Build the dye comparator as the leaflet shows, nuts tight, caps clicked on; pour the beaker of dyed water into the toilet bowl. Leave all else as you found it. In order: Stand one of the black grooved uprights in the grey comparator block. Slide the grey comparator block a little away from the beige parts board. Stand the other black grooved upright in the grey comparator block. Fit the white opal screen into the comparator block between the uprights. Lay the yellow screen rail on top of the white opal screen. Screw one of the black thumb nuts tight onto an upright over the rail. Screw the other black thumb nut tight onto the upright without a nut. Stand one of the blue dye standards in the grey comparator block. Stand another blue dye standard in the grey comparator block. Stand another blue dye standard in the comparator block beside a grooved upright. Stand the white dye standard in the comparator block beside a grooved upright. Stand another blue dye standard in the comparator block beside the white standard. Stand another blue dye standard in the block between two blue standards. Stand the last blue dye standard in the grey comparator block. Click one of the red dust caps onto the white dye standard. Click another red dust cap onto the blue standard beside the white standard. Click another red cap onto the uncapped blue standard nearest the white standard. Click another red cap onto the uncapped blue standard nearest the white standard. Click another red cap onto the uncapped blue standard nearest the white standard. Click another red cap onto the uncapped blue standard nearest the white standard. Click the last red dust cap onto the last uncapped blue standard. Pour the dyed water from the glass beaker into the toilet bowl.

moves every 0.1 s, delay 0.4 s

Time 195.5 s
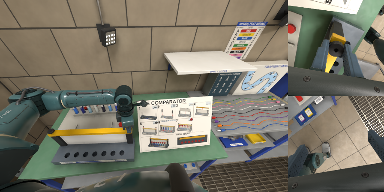C540 R601645250509594533597500474110e602565162 L481617326500600500513500401025e407561314 E515540

L500501500499558500500
L500501500499558501500
L499501500499558501500
L499501500499558501500e502492503
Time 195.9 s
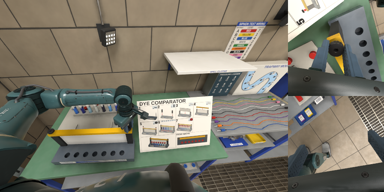C540 R601645250509594533597500474110e602565162 L481617326500600500436501423025e407559314 E515540

L499501499499558501500
L499501499499558501500
L498501499499554501500
L498501500499535501500
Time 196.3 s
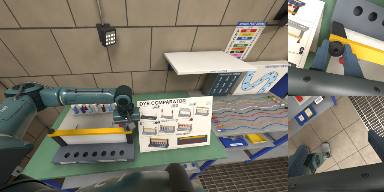C540 R601645250509594533597500474110e602565162 L481617326501600500400501495025e407557315 E515540

L498501500500514500500
hold
hold
L498501500500500501510
